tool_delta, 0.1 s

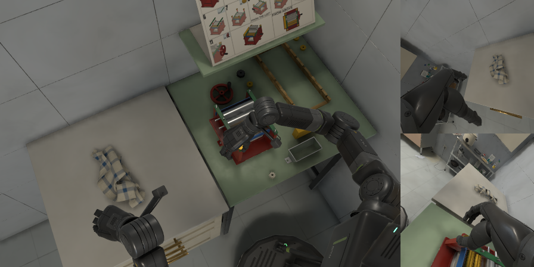R 87 1182 465, 1 100 0, -90 0 -44, 39, tips 19 17 125, 24 71 125, 6 71 125, -10 40 66, -22 39 59. L -230 941 173, 0 100 0, 89 0 -45, 96, tips 15 12 123, 21 -106 124, 4 -106 125, -13 -107 122, -28 -104 102. Base. Camera 1329, -3 91 42, 100 3 0

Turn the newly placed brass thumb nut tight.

R490512500500500500486t495515498i500500500m500499500r500500500l501500500 L499498501500500500500 B500500500
